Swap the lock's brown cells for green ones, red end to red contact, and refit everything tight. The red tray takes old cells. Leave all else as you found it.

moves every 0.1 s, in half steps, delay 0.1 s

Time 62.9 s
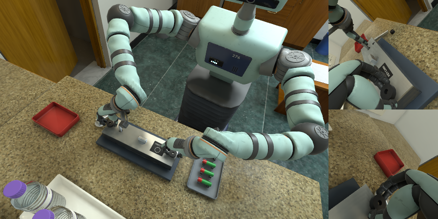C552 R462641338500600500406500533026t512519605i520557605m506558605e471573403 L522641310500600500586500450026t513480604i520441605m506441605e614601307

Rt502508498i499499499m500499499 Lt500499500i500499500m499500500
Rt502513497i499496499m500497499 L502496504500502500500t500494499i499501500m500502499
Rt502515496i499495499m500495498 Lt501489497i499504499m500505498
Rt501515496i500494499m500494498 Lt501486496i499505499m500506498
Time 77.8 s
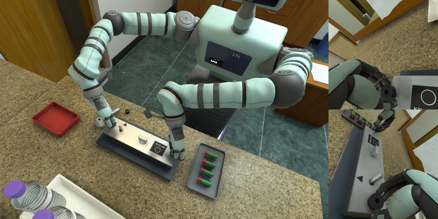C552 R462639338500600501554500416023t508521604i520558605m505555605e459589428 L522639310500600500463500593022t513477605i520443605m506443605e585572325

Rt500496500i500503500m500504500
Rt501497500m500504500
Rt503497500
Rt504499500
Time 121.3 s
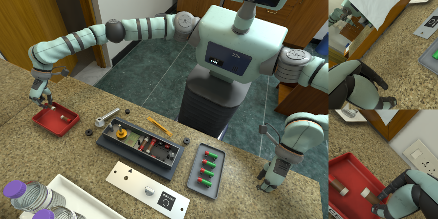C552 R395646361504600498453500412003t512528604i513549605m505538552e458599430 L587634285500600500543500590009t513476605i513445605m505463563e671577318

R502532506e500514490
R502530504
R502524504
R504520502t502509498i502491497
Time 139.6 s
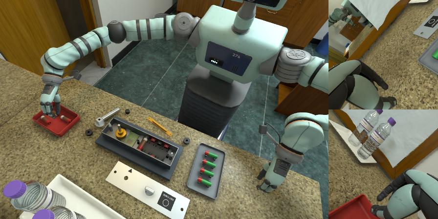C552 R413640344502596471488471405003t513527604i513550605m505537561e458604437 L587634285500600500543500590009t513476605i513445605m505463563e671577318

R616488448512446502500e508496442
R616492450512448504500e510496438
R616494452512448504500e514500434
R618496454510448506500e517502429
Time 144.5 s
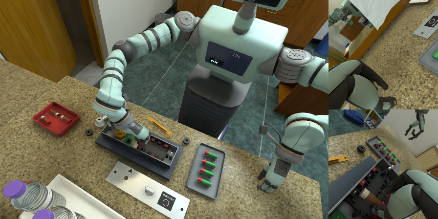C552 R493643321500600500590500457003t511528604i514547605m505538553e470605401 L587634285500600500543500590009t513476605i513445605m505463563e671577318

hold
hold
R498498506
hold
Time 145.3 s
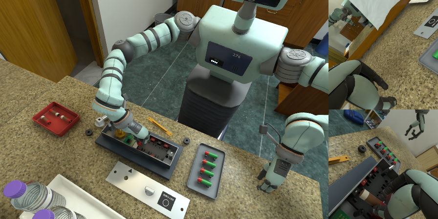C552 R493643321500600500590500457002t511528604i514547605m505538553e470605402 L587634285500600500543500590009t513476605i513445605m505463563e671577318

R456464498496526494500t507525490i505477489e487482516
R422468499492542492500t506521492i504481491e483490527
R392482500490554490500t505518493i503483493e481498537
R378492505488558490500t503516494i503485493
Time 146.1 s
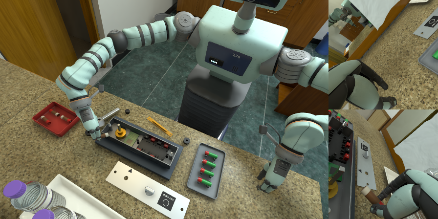C552 R449638323505598482534481408004t514527604i513548605m505538553e461604421 L587634285500600500543500590009t513476605i513445605m505463563e671577318

R384512544484560497500t501512496i502488496
R388514552484562499500i502489496e488496558
R394514558486562503500t501511497i502488496
R400514564486560505500
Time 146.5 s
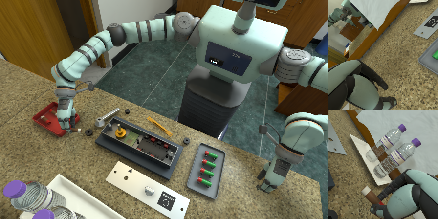C552 R426641332497596472495471404004t514527604i513549605m505538553e459604431 L587634285500600500543500590009t513476605i513445605m505463563e671577318

R410514565486556505500
R430510553490546506500
R454508540494532504500
R479502521496516502500
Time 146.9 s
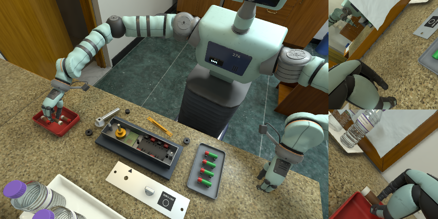C552 R407644344482593467461463416004t514527604i513548605m505538553e457600442 L587634285500600500543500590009t513476605i513445605m505463563e671577318

hold
hold
R502496502500500502500
hold
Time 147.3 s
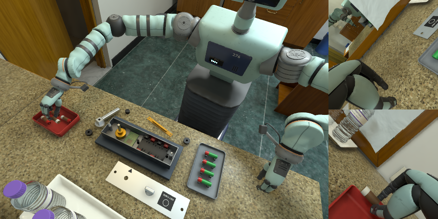C552 R405644345480592467458461418004t514527604i513548605m505538553e457600443 L587634285500600500543500590009t513476605i513445605m505463563e671577318

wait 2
R504498500
R506506498502500504500
R508522496506500510500t500511496
R510530494508500512500
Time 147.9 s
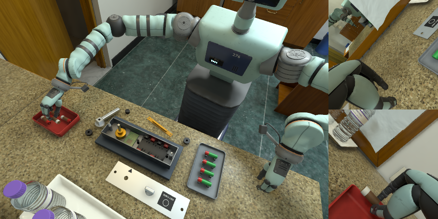C552 R405645345479592467458461418004t514527604i513548605m505538553e457600443 L587634285500600500543500590009t513476605i513445605m505463563e671577318

R508530496504500508500
R504528498502500504500
R504526500
R504518502t500506499i501494498
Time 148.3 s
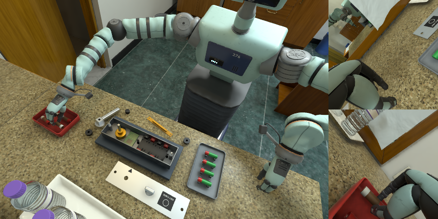C552 R406653344473592471461462416004t513527604i513548605m505538553e458604442 L587634285500600500543500590009t513476605i513445605m505463563e671577318

R504508502t501500500i500499500
Rt500499500i500501500
Rt500499500i500502500
Rt500498500i500502500
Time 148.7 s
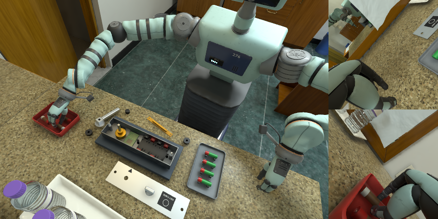C552 R406656344473592471461462416006t513525604i513550606m505538553e458606441 L587634285500600500543500590009t513476605i513445605m505463563e671577318

Rt500497500i499503500
Rt500496500
Rt501495500
Rt500495500i500501500
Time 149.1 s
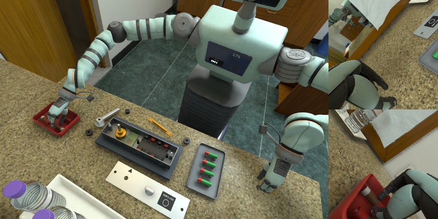C552 R406656344473592471461462416008t513524604i513552606m505538553e458606441 L587634285500600500543500590009t513476605i513445605m505463563e671577318

R504498500
hold
hold
Rt501497501
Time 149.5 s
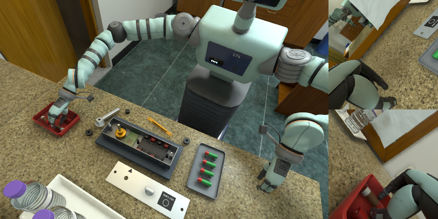C552 R406656344473592471461462416011t512522603i513553606m505538553e458606441 L587634285500600500543500590009t513476605i513445605m505463563e671577318

hold
R502494502t502496501 L498498502
R502474502 L476506507
R508452504500502500500e496472504 L450514512500498500500
R527442517504504496500t500502500i500502499m500500503 L421522517500496500500
R553444534508508490500t499504500i500502500m500499505 L401528520
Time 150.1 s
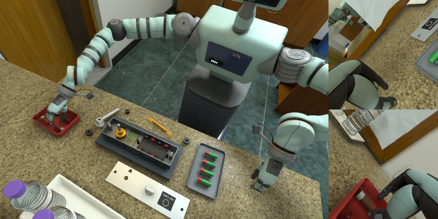C552 R407651344473592471460462417014t514519604i513553606m505538553e458603442 L581636286500600500543500590009t513476605i513445605m505463563e665578314

R576452549511510486500i500502500m500499503 L395530522498498500500
R592464559513512484500m500499505 L401530520498496502500
R598472564515512485500m500500504 L421524519
R600476564515512483500m500500504 L445518514500498502500
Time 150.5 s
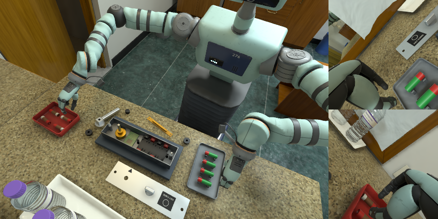C552 R422641354479596480451472417011t513523604i513556605m505537557e458592454 L558643290501600499540500592009t513476605i513445605m505463563e642584306

R600476564515512483500 L474508507
R600478564515510483500m500500502 L494500502
R598478564513510480500
R592478559513512482500
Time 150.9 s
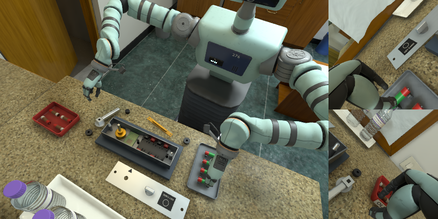C552 R443637369489599492441487420011t513523604i513556605m505537561e462581465 L550646291500600500539500592009t513476605i513445605m505463563e634587305

R574482547511510486500
R551486534508506488500
R527492517
hold
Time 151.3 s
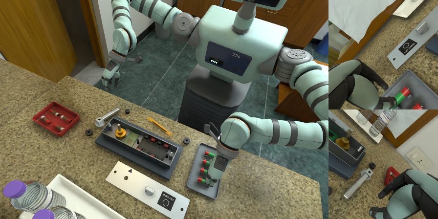C552 R459634380499600499435498424011t513523604i513556605m505537562e466574471 L551646291500600499539501592009t513476605i513445605m505463563e634587305

hold
R502496502
hold
hold
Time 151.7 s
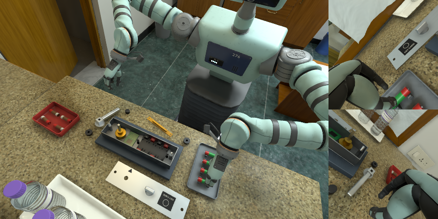C552 R460634380500600500435500424011t513523604i513556605m505537562e467573471 L550646291500600499539501592009t513476605i513445605m505463563e634587305

L504496500
hold
hold
hold
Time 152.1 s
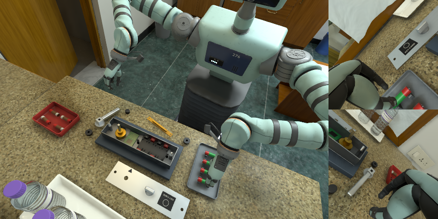C552 R460633381500600500435500424011t513523604i513556605m505537562e467573471 L551646291500600499539501592009t513476605i513445605m505463563e634587305

Rt499499500i500502500m500500501
Rt499492502i500510502m499501510
Rt499481502i501521502m499509527
Rt500472499i503526499m498532539
Rt501475497i507523496m500550531
Rt501483497m501540515
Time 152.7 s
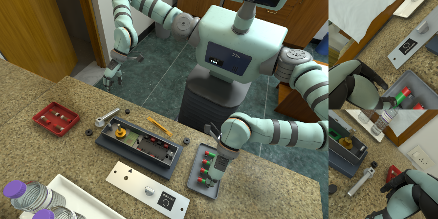C552 R460633381500600500435500424042t512506606i514576607m504545590e467573471 L551646291500600499539501592009t513476605i513445605m505463563e634587305

Ri504508498m502526503
hold
hold
hold
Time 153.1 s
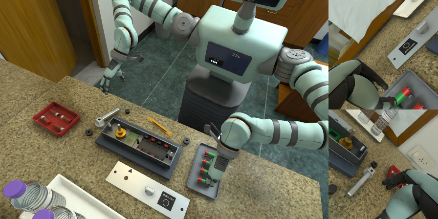C552 R460633381500600500435500424081t513489603i520588605m505588606e467573471 L551646291500600499539501592009t513476605i513445605m505463563e634587305

Rt500505502i500494501m500495500 L502520500e490508500
Rt500511501i500488501m500489499 L500542498500498500500
Rt500511501i500488500m500489499 L500542498
Rt500511501i500490500m500489500 L502530500t500497500i500502500
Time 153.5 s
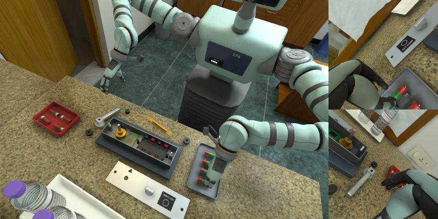C552 R460633381500600500435500424078t513493604i520582606m506584606e467573471 L551651291500600500539500592009t513476605i513445605m505463563e633588305

Rt500508499i500489500m500488500 L502516502t500495500i501504500
Rt500505498i500488500m500488500 L502504502t500495500i501504500
Rt499507499i500489500m500488500 Lt500495500i500505500
Rt499511500i500488500m500488500 Lt500498499i500502499
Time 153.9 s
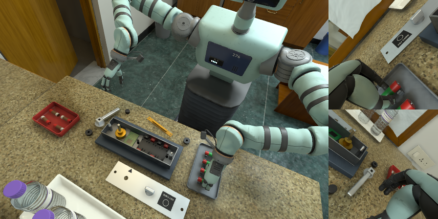C552 R460633381500600500435500424051t513505605i520568606m506569605e467573471 L550655291500600499539501592005t513473605i513448605m505463563e632591305

Rt500512500i500495500m500489500 L502498500t501494498i501506498m500500498
Rt500511500i500494500m500495500 Lt501492497i501508497m500500497
Rt500504500i500498500m500499500 Li501507498
Rt500502499i500495499m500497499 Li501507498m500500497
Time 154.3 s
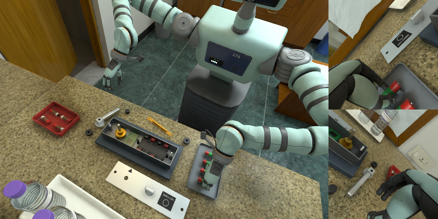C552 R460634381500600500435500424028t513517605i520558606m506557605e467573471 L550655291500600499539501592003t513472604i513449605m505463561e632591305

Rt501500500i500499500m500499500
Rt500504500m500498500 L502486502502502500500m500500497
L502462502504510498500
Rt500501500i500499500 L496442504506526496500
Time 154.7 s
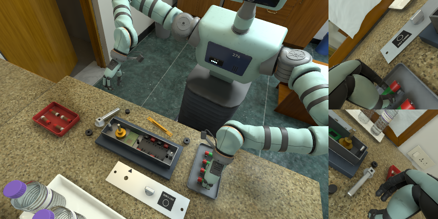C552 R460634380500600500435500424023t513520604i520555605m506556605e467573471 L550655291500600500539500592003t513471604i513449605m505463558e632591305

Rt500505499i500497499m500497499 L484434511512544492500t500493498i501508498m500500498
Rt500502500i500500499m500501500 L469436519514558489500
Ri500501500m500501500 L455446526515562487500
L447458532513562484500m500500498
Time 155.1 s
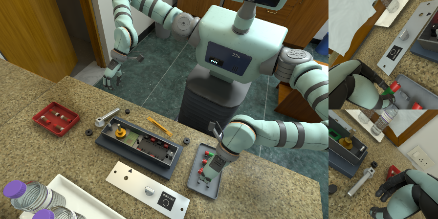C552 R460633381500600500435500424017t513524604i520554605m506554605e467573471 L547642293507599507565490575003t513471604i513449605m505463556e633585305

L441468536511562484500
L438476540509562482500
L438482542507564480500m500499498
L438490544505562482500
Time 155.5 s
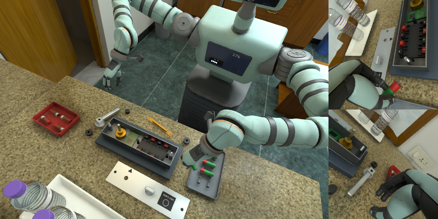C552 R460634380500600500435500424019t513524604i520555605m506555605e467573471 L534635301524597509590474536003t513471604i513449605m505463554e619584307

L438498544503562482500
L438506542499562480500
L442516542495562480500
L453526536495554484500
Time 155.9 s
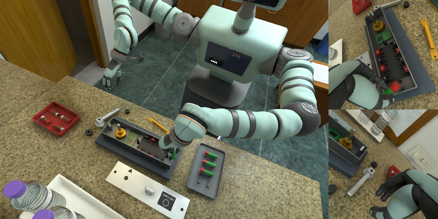C552 R460633381500600500435500424019t513524604i520555605m506555605e467573471 L520635310540591496591459490003t513471604i513449605m505462552e596587315

L473534523494540490500
L490532512496526494500
L500516504
hold
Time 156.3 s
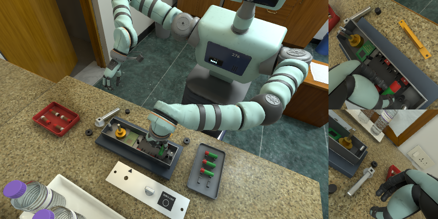C552 R460634381500600500435500424019t513524604i520555605m506555605e467573471 L512642315545587479579450463003t513471604i513449605m505462552e582592324

hold
hold
L504504500500498500500t501491498i501509497
L506514500502496498500t501489497i502511496
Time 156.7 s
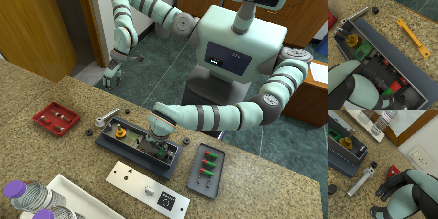C552 R460633381500600500435500424019t513524604i520555605m506555605e467573471 L512642315545587478578450463003t513471604i513449605m505462552e582592324

L506518500i502512496
L506518500t501488496i502512496
L504514500
L504510500t501491497i501509497
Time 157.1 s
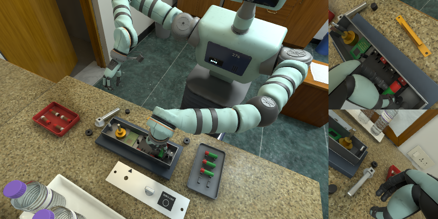C552 R460634381500600500435500424019t513524604i520555605m506555605e467573471 L512647314546586480578450464003t513471604i513449605m505462552e581595324

L504506502t500497499i500503499
Lt500501500i500499500
Lt500501500
Lt500501500i500498500
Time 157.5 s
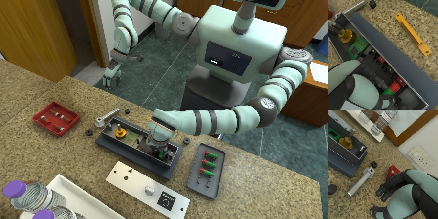C552 R460633381500600500435500424019t513524604i520555605m506555605e467573471 L512648314546586480579450464005t512473605i513449605m505462552e581596324

Lt500501500i500498500
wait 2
L504496500t501501500
L500488502i500501500
L496480504502500504500i500503500m500501510
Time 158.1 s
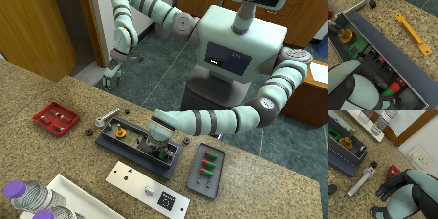C552 R460634381500600500435500424019t513524604i520555605m506555605e467573471 L512648314546586480579450464007t513474604i513446605m505462552e581596324

L500482504507500518500i500505500
L508486500515502535500i501505500m500501508
L514488497519502541500i501505500e570524449
L514490495521502541500i501505500e570530459
